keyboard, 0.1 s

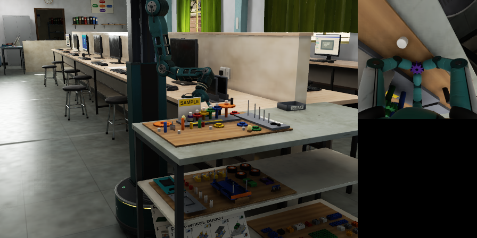R 120 463 1901, 7 99 -7, 73 0 68, 26, tips 0 -22 136, 18 11 135, -18 11 136. Base. Camera 1241, 0 24 97, 100 0 0

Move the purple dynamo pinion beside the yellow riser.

> r7 k1 l1 x16 index -1 0 -1
